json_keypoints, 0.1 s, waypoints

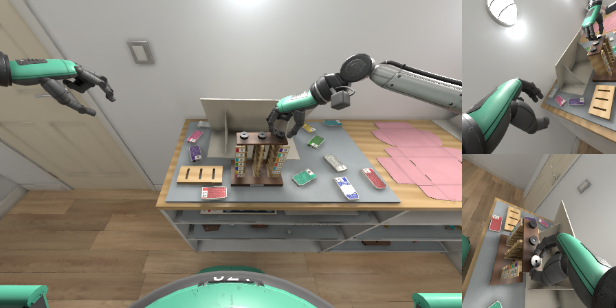R 476 -159 233, 0 0 -100, 44 90 1, 33, tips 15 23 124, 24 71 126, 6 71 125, -10 40 66, -21 39 59. L 466 342 336, 26 -22 -94, -71 61 -34, 42, tips 15 -18 125, 24 -76 126, 6 -76 125, -10 -40 66, -21 -39 60. Base. Head 0 45. Camera 100 0 542, 68 0 -74, 0 -100 0
{"right": {"points": [475.2, -159.3, 352.9, 464.0, -182.7, 232.7, 487.4, -135.0, 233.0], "thumb": [15.0, 22.9, 124.2], "index": [24.0, 71.0, 125.5], "middle": [6.0, 71.0, 125.5], "ring": [-9.8, 39.9, 66.2], "little": [-21.1, 38.7, 59.1]}, "left": {"points": [434.7, 367.9, 448.8, 444.1, 360.8, 325.4, 488.5, 322.8, 346.6], "thumb": [15.1, -18.3, 124.5], "index": [23.9, -75.6, 125.7], "middle": [6.1, -75.5, 125.4], "ring": [-9.8, -40.0, 65.9], "little": [-20.9, -39.5, 59.6]}, "base": [0.0, 0.0, 0.000], "head": [0.001, 0.785]}

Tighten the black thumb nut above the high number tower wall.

{"right": {"points": [475.1, -159.6, 352.1, 480.5, -179.4, 231.9, 471.4, -136.7, 232.4], "thumb": [15.0, 27.9, 124.2], "index": [24.0, 65.0, 125.5], "middle": [6.0, 66.0, 125.5], "ring": [-9.8, 39.9, 65.8], "little": [-20.9, 38.5, 58.4]}, "left": {"points": [434.7, 367.1, 449.1, 444.1, 360.4, 325.7, 488.6, 322.2, 347.0], "thumb": [14.8, -17.8, 124.5], "middle": [6.1, -75.0, 125.5], "ring": [-9.9, -40.4, 65.6], "little": [-21.0, -39.6, 59.4]}, "base": [0.2, 0.5, -0.001], "head": [-0.004, 0.785]}
